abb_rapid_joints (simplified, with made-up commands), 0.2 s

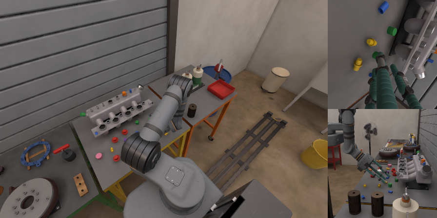R joints -21 87 70 122 -41 -64 -146, 536 -185 899, 75 1 -66, 32 86 38, 42. Torso joints 886. Base. Camera 2 122 1716, 52 -40 -76, -61 -79 0
MoveAbsJ [-20.6,87.2,70.2,122.5,-41.1,-64.2,-146.2], v10, fine, tool0;
g_MoveTo 41.5;
Set_torso [885.7];
Set_base [0.0,0.0,0.0];

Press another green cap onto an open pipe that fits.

MoveAbsJ [-21.5,86.3,70.1,121.7,-39.7,-62.9,-146.3], v40, fine, tool0;
